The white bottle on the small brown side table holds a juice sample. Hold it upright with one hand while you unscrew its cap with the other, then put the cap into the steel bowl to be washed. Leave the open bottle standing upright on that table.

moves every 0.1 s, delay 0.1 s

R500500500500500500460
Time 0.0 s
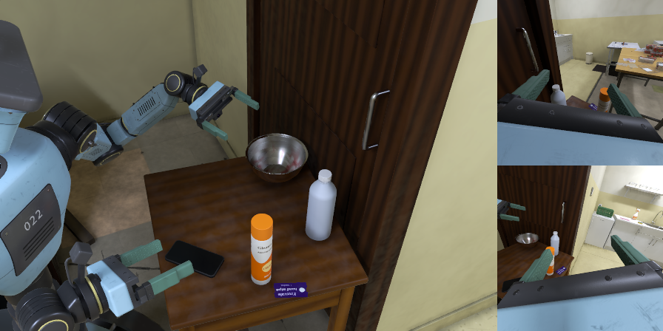C542 R469670385580507559556457429110e398730324 L497693505576507435435523427110e396732530

R500502503501501503460 L502503500500499501500
R500505508504501509460 L505508499500497502500
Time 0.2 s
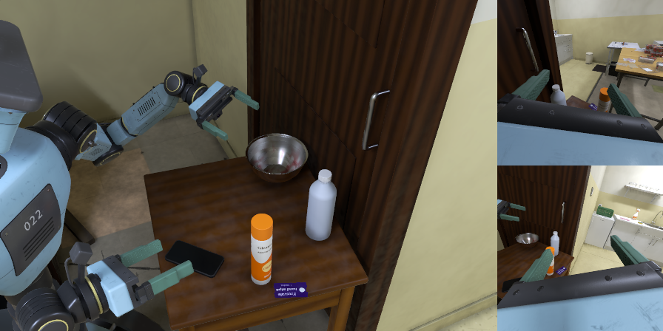C542 R469670385580507559556458429101e398730324 L497693505576507435436523427110e396732530

R500510516508503519464 L510517497499494503500
R500517524512506529500 L515526496499491505500
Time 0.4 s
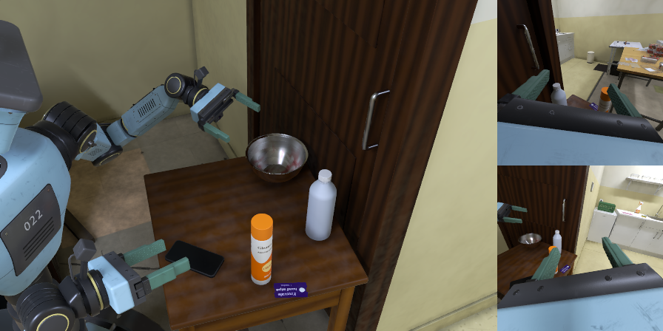C542 R469672387580512559559466427073e400730325 L498696504578508437437522425110e395732530

R499523533515510538500 L520536495498488507500
R498526540517515545500e540482543 L525544494498485509500
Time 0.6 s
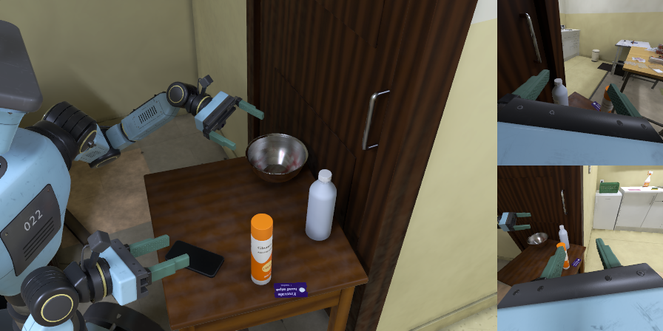C542 R469676393579525556560488421058e405729330 L502702503582511443442519421110e394734529

R497527542518520548500e539472537 L527548494498483510500
R496527542516525547500e536463525 L527549495498482509500
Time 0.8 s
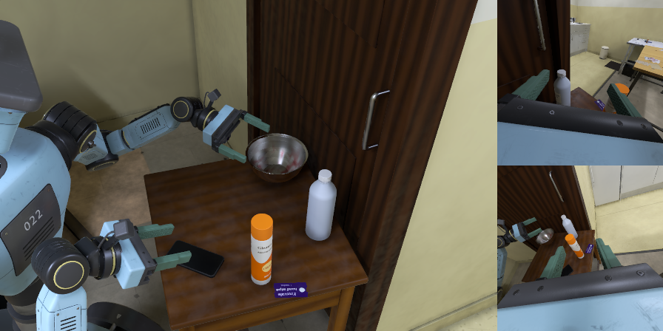C542 R469682402573545552549518415058e414725340 L507712502587517453451514414110e393735527

R496527540514529545500e533457519 L527549495497482508500e513528462
R496527540512533544500e530456520 L527549495497481508500e521538438
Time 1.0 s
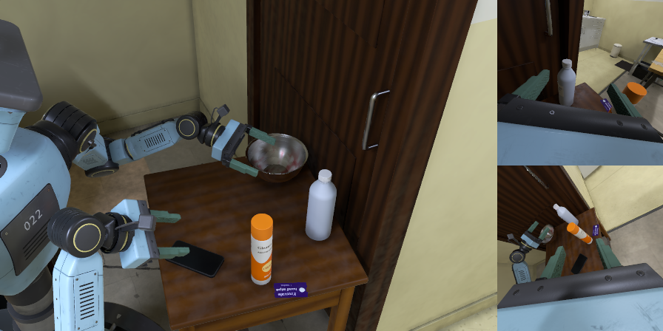C542 R468688411564563544522540411058e422718345 L513723500591522464461510408110e394738523

R495527540509537542500e526455524 L528549496497481508500e527538420
R494526539505540539500e521455528 L528547496497482507500e531528412
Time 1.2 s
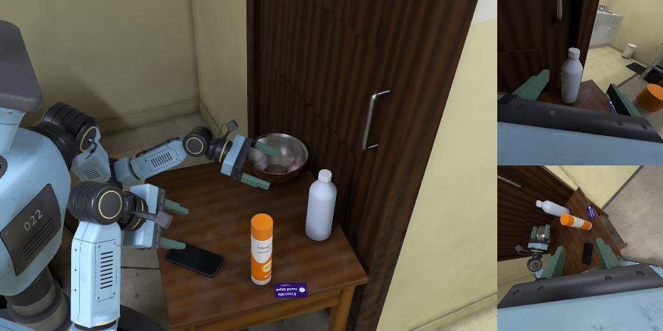C542 R467694420551578535485549414058e428709349 L519733499594526476474505404110e398746511

R494527537502542535500e517457531 L526542496497485506500e530515421
R494529535499544532500e512458533 L523536497498488505500e524505443
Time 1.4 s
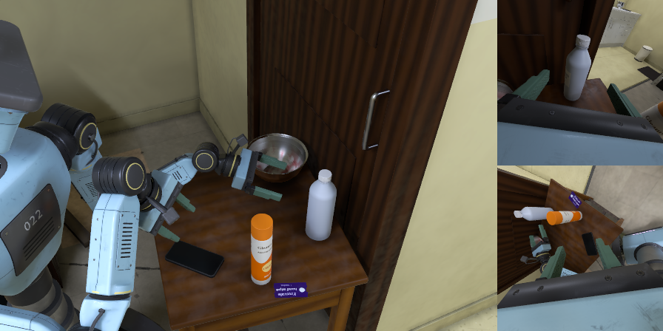C542 R466700428536590524448541425058e433699356 L525743498594530487486502401110e404753492

R494529532496542528500e508460533 L517526499499491503500e517501466
R494526527494537523500e504464531 L511516501499494502500e512500479
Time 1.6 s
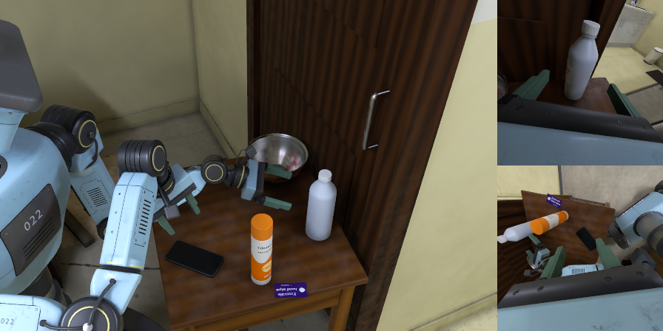C542 R465706435521597512419524447058e436690363 L530750497594533494494501400110e410754479

R495520519495529517500e501470525 L506508501e507499487
R497513513496520511500e500461514 Le503499495
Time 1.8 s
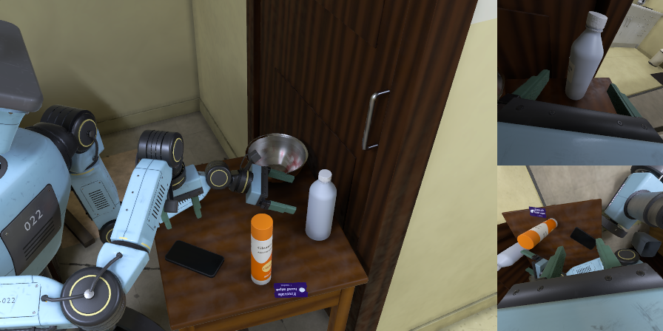C542 R464712440507600503405508469058e437682370 L532753497594534497497500400110e412754475

R499507507498511505500e499462504 L500500500
R500502503500504502500e499479500
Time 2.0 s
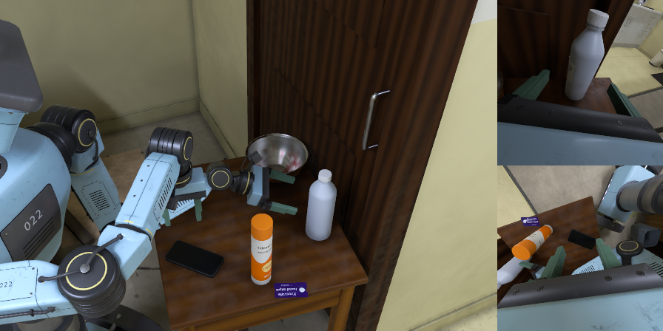C542 R464714442501600499402501481058e437674373 L532753497594534497497500400110e413754473

hold
hold
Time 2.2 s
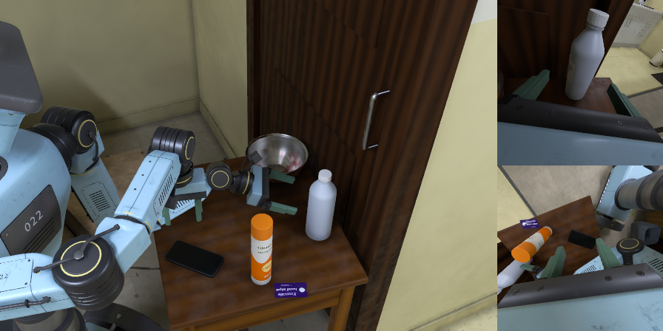C542 R464714443500600499401500483058e436669374 L532753497594534497497500400110e413754473

hold
hold
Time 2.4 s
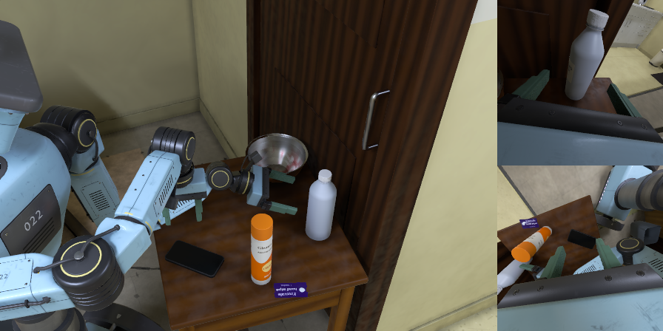C542 R464714443500600500401500483058e436669374 L532753497594534497497500400110e413754473

L505503499
L512506498
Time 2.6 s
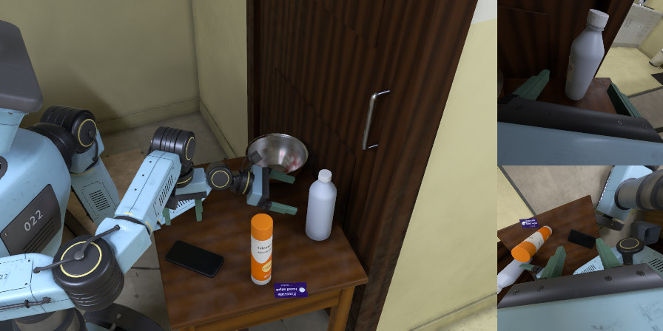C542 R463714443500600500402500483058e436669374 L532753497594534497497500400110e413754473

L522510497
L530513496
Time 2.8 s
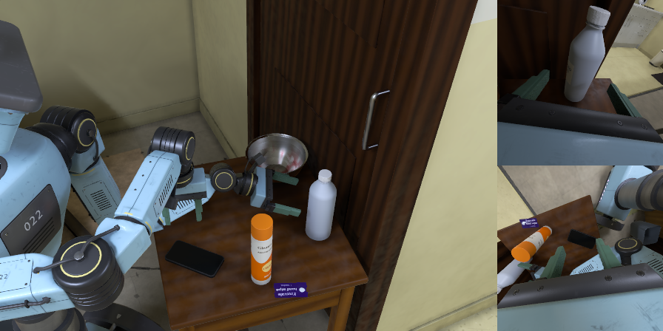C542 R463714443500600500402500483058e436669374 L535755497594534497497500400110e415754473

L535515496
L535514497
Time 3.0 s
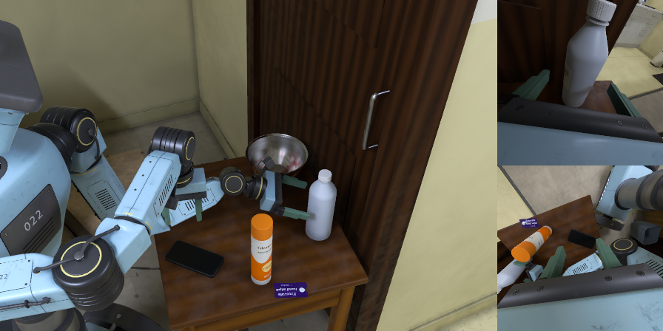C542 R463714443500600500402500483058e436669374 L542758496594534497497500400110e420752473

L531512499
L526509500
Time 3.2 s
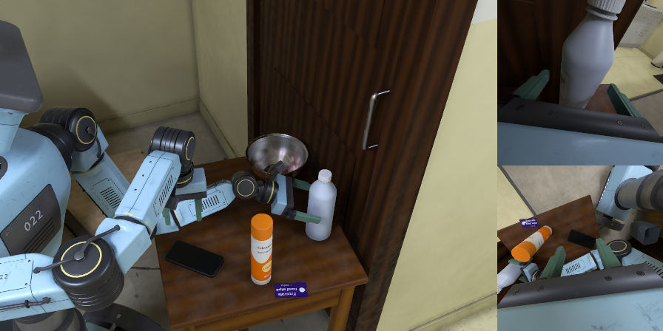C542 R463714443500600500402500483058e436669374 L550761495594534497497500400110e427751474

L517506500e514493505
L509503500e507496504
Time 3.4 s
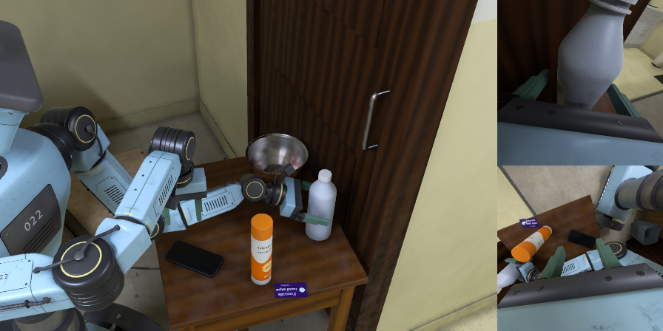C542 R464714443500600500402500483058e436669374 L555763495594534497497500400110e432749475

R500500500 L503502500e502499502
Le501500500
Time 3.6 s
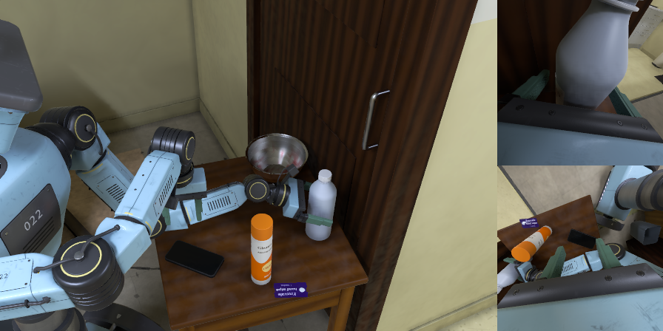C542 R463714443500600500402500483058e436668374 L556763495594534497497500400110e434748476

hold
L500500500500499500460
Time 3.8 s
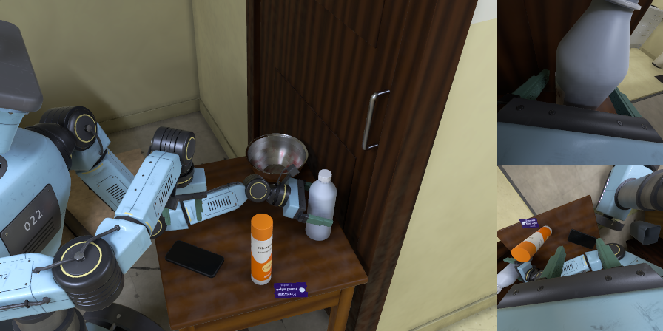C542 R464714443500600500402500483058e436669374 L556764495594534497497500400110e434748476

L500500500500499500460
L500500500500500500460
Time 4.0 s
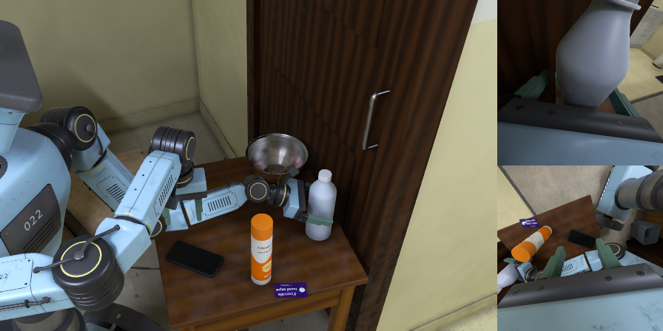C542 R464714443500600500402500483058e436669374 L556764495594534498498500400100e434748475

L500500500500500500473
hold
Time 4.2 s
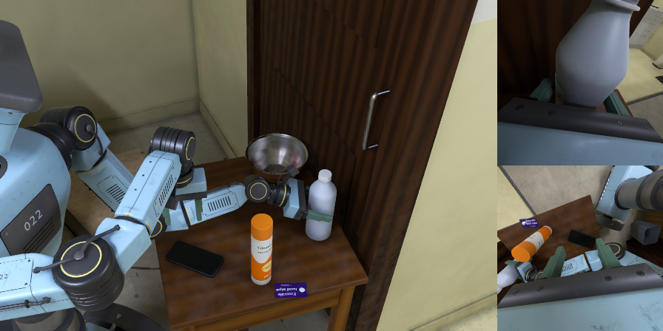C542 R464714443500600500402500483058e436669374 L556763495594534498498500400073e434748475

hold
hold
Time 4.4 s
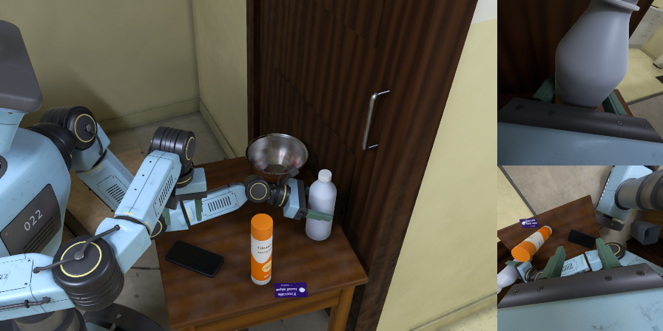C542 R464714443500600500402500483058e436669374 L556763495594534498498500400073e434748475

hold
L500499500
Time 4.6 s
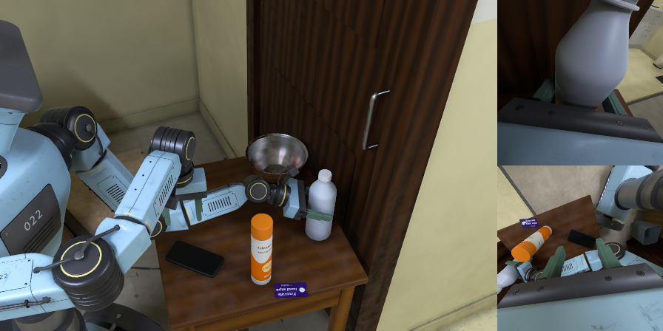C542 R464714443500600500402500483058e436669374 L556763495594534498498500400073e434748475

L500496500
L498492500500501500500
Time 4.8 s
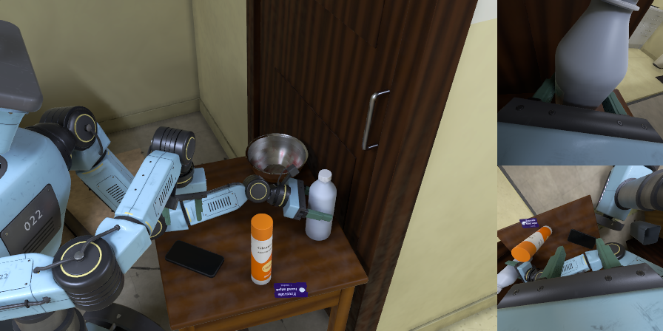C542 R464714443500600500402500483058e436669374 L556763495594534498498500400073e434748475

L495489499500502500500
L488489498500504500500
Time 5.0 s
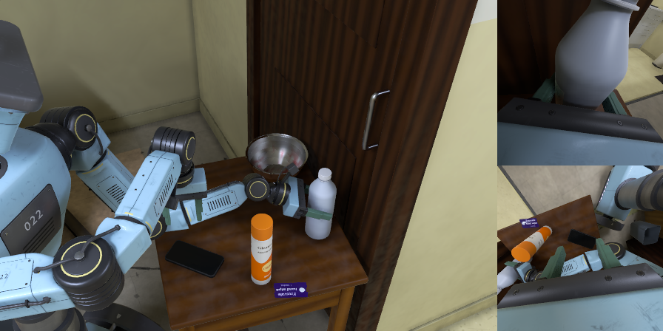C542 R464714443500600500402500483058e436669374 L556762495594534497497500400073e434748475

L480490496500506500500
L470492494500509500500e472509516
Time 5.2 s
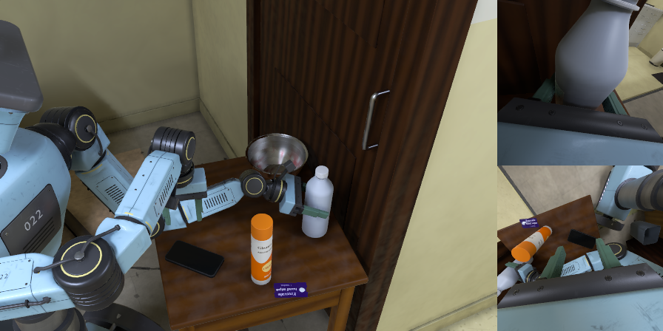C542 R464714443500600500402500483058e436669374 L553759494594535494494500400073e432748476

L462495492500511500500e465510522
L458498491501513500500
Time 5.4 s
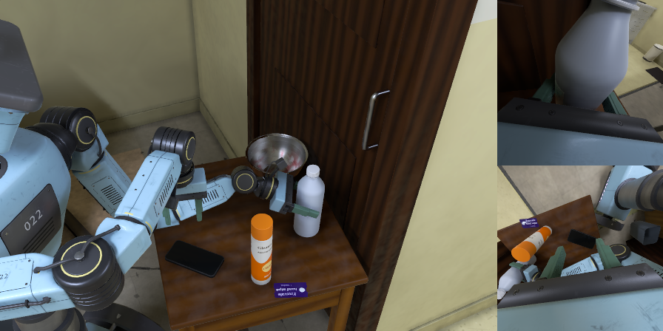C542 R464714443500600500402500483058e436668374 L546758493593535487487500401073e426750478

L456498490501514500500
L455498491500514500500
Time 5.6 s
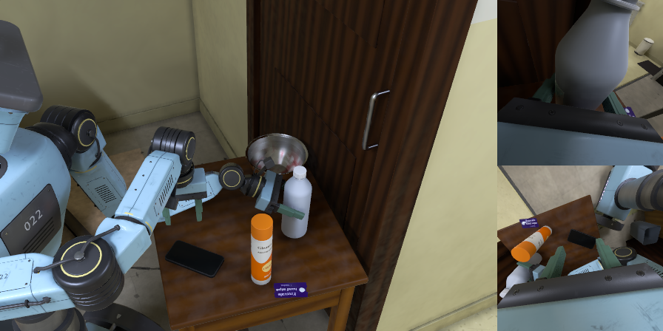C542 R464714443500600500402500483058e436669374 L536758491591535479477500403073e418752483

L454498491500514500500
L454498491500514500500
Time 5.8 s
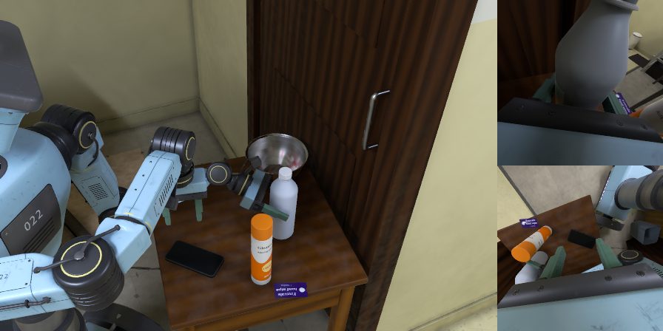C542 R464714443500600500402500483058e436669374 L526757490589535470468500405073e409753488

L454498491500514500500
L456498490500514499500
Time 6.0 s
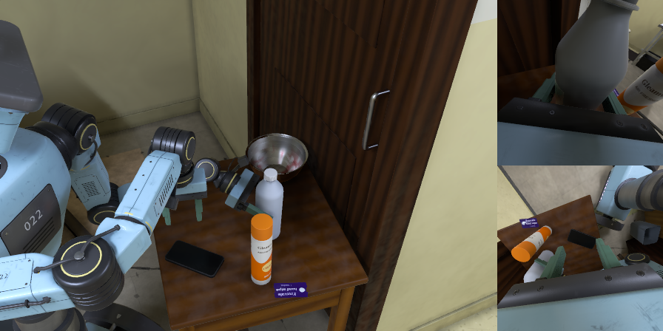C542 R464714443500600500402500483058e436669374 L516757488585536461459500409073e401753492

L458499487500514499500
L461500480500514500500
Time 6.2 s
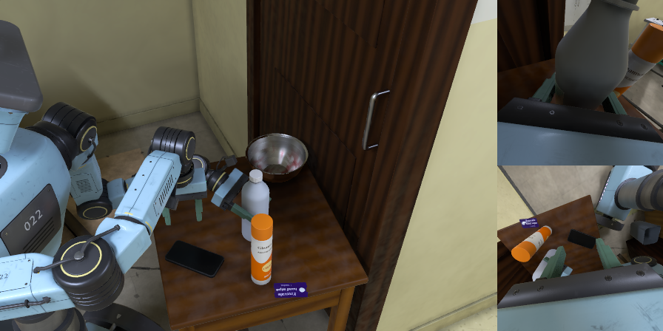C542 R464714443500600500402500483058e436669374 L507756486581535453450500414073e393751496

L464500473500514500500
L468500467500514500500
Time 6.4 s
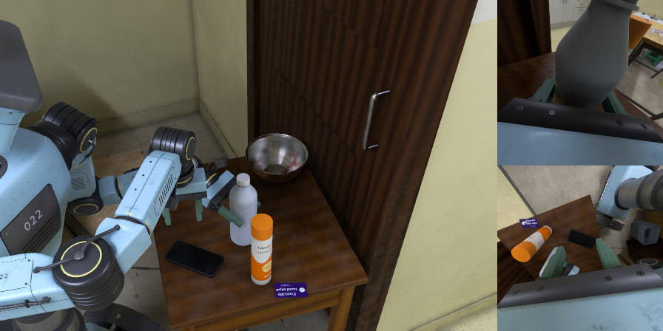C542 R464714443500600500402500483058e436669374 L499756481576535445441500419073e387750498

L472500463500513500500
L473500461500513501500
